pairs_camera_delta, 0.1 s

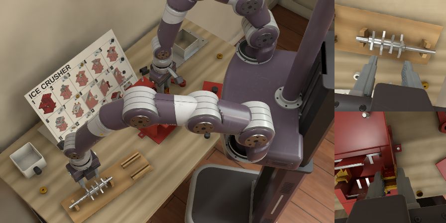R -14 -86 1507, 2 56 83, 64 -64 42, 24. L -266 226 1358, 1 56 83, -77 53 -36, 44. Base. Camera 1364, 0 -56 -83

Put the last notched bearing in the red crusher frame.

R: position x=-1 y=+2 z=+2 rotation rx=+0.0 ry=-0.1 rz=+0.1 grip=-24 | L: position x=+0 y=+0 z=+0 | base forward=+0 left=+0 turn_left=+0.0
